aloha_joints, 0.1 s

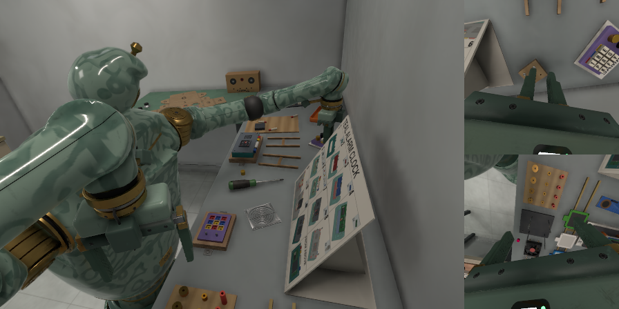R joints 147 49 -91 127 -90 120 -86, 346 -182 1082, -1 0 -100, 82 57 -1, 110. L joints 82 63 -44 72 130 -146 47, 536 532 925, -2 1 -100, 22 97 0, 21. Torso joints 205. Base. Camera 598 -350 1404, -39 76 -51, 91 39 -12
[1.431, 1.100, -0.765, 1.262, 2.261, -2.546, 0.824, 0.19, 2.562, 0.852, -1.592, 2.210, -1.566, 2.102, -1.495, 1.00, 0.205, 0.000, 0.000, 0.000]

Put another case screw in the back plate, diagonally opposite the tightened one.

[1.509, 0.954, -0.819, 1.099, 2.122, -2.483, 1.006, 0.19, 2.561, 0.852, -1.592, 2.210, -1.565, 2.102, -1.495, 1.00, 0.205, 0.000, 0.000, 0.000]
